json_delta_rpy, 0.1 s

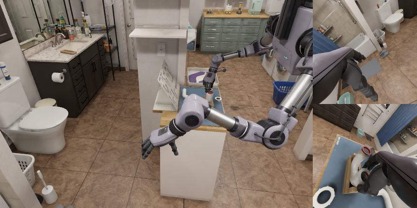R 314 -479 126, -1 -1 -100, 45 89 -1, 45, tips 14 16 124, 23 75 125, 5 77 125, -12 41 58, -27 38 54. L 593 425 331, 0 0 -100, -100 0 0, 96, tips 15 12 123, 26 -105 124, 5 -106 125, -16 -106 122, -40 -102 103. Base. Camera 522 996 919, 12 -83 -54, -99 -14 -2

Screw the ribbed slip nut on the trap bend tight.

{"right": {"position": {"x": -0.4, "y": -1.0, "z": -0.2}, "rotation": {"roll": -0.1, "pitch": 0.0, "yaw": -9.6}, "grip": 0.31, "thumb": {"thumb_x": -0.9, "thumb_y": -2.1, "thumb_z": 1.0}, "middle": {"middle_x": 0.0, "middle_y": 1.0, "middle_z": 1.0}, "little": {"little_x": -0.1, "little_y": 0.2, "little_z": -1.3}}}
